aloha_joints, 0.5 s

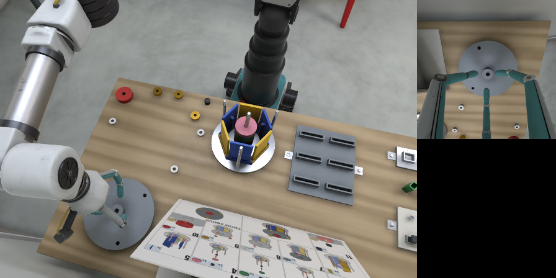R joints 94 23 -90 38 -90 89 -51, 750 -199 64, -1 1 -100, -41 -91 0, 49, tips 0 -31 199, 27 15 200, -27 16 200. Torso joints 289. Camera 782 75 738, -37 -17 -91, -35 94 -3
[1.636, 0.399, -1.577, 0.657, -1.565, 1.551, -0.896, 0.28, 0.000, -0.031, 0.199, 0.027, 0.015, 0.200, -0.027, 0.016, 0.200, 0.289]

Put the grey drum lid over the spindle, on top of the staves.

[1.623, 0.387, -1.581, 0.630, -1.575, 1.524, -0.910, 0.25, 0.000, -0.028, 0.199, 0.024, 0.014, 0.200, -0.024, 0.014, 0.200, 0.289]
